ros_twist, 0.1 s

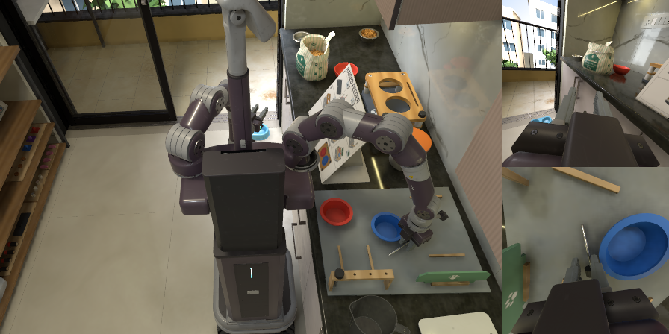R -187 -535 45, 0 0 -100, 90 43 0, 22. L 521 -77 52, 87 -50 1, -50 -87 0, 36. Base. Camera -829 -28 1260, 64 1 -77, -4 -100 -4

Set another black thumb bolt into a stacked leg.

right_twist: {linear: {x: 0.044, y: 0.025, z: -0.001}, angular: {x: 0.00, y: 0.00, z: 0.00}}
right_gripper: {position: 0.022}
left_twist: {linear: {x: 0.000, y: 0.000, z: 0.000}, angular: {x: 0.00, y: 0.00, z: 0.00}}
left_gripper: {position: 0.036}
cmd_vel: {linear: {x: 0.000, y: 0.000}, angular: {z: 0.00}}
